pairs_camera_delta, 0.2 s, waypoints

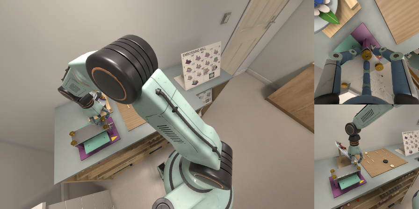R -332 82 628, 1 57 82, 80 49 -35, 36, tips 0 -26 147, 22 13 146, -22 13 147. Base. Camera 691, 0 -57 -82

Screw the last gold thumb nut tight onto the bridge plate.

position x=+0 y=+1 z=+1 grip=-10 thumb thumb_x=+0 thumb_y=+5 thumb_z=+0 index index_x=-4 index_y=-2 index_z=+0 middle middle_x=+4 middle_y=-3 middle_z=+0
